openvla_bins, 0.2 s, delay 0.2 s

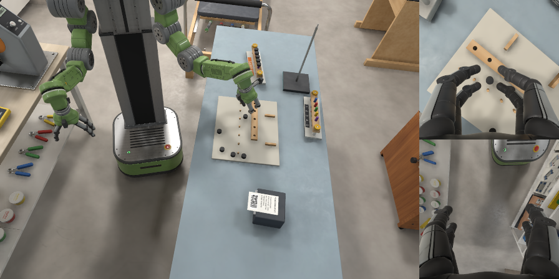R -580 -27 1311, -5 58 81, 98 -13 15, 126, tips 18 -74 147, 18 74 147, -18 74 147, -18 -74 147. L 189 -160 1422, 25 40 88, 53 71 -47, 30, tips 18 22 147, 18 -23 147, -18 -23 147, -18 23 147. Base. Camera 1143, 5 -58 -82

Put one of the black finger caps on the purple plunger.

128 126 128 128 128 128 255 128 128 128 128 128 128 128 128 128 128 128 128 128 126 128 128 128 128 60 128 128 128 128 128 128 128 128 128 128 128 128 128 128 128
